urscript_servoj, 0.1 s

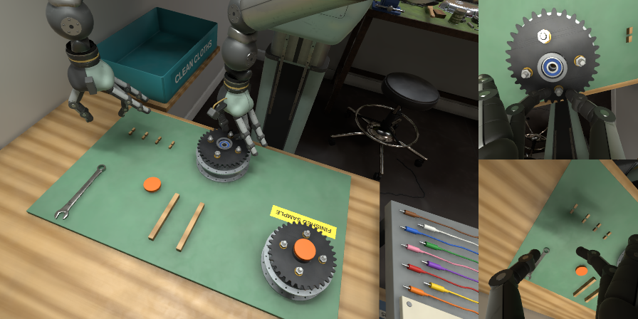R joints 115 64 -127 110 -74 6 3, 466 -390 145, -1 0 -100, -64 77 0, 58, tips 0 -39 145, 23 103 129, 0 37 146, -23 101 131. L joints 107 -10 -116 109 -58 7 -84, 343 -90 103, 0 0 -100, -35 -94 0, 23, tips 0 21 145, 23 -99 132, 0 -19 147, -23 -96 135. Torso joints 762. Base. Camera 869 66 626, -64 -15 -76, -34 94 10
servoj([2.0135, 1.1209, -2.2132, 1.9176, -1.2857, 0.0971, 0.0524]) # right
rq_move(138) # right
set_thumb([0.000, -0.039, 0.145]) # right
set_index([0.023, 0.103, 0.129]) # right
set_middle([0.000, 0.037, 0.146]) # right
set_ring([-0.023, 0.101, 0.131]) # right
servoj([1.8613, -0.1711, -2.0240, 1.9045, -1.0087, 0.1173, -1.4611]) # left
rq_move(209) # left
set_thumb([0.000, 0.021, 0.145]) # left
set_index([0.023, -0.099, 0.132]) # left
set_middle([0.000, -0.019, 0.147]) # left
set_ring([-0.023, -0.096, 0.135]) # left
set_torso([0.762])
set_base([0.000, 0.000, 0.0000])

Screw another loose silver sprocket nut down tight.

servoj([2.0122, 1.1201, -2.2135, 1.9162, -1.2845, 0.0973, 0.0517]) # right
rq_move(137) # right
set_thumb([0.000, -0.038, 0.145]) # right
set_ring([-0.023, 0.103, 0.129]) # right
servoj([1.8608, -0.1713, -2.0248, 1.9029, -1.0081, 0.1178, -1.4635]) # left
rq_move(214) # left
set_thumb([0.000, 0.020, 0.145]) # left
set_index([0.023, -0.104, 0.129]) # left
set_middle([0.000, -0.018, 0.147]) # left
set_ring([-0.023, -0.100, 0.132]) # left
set_base([0.000, 0.000, 0.0003])
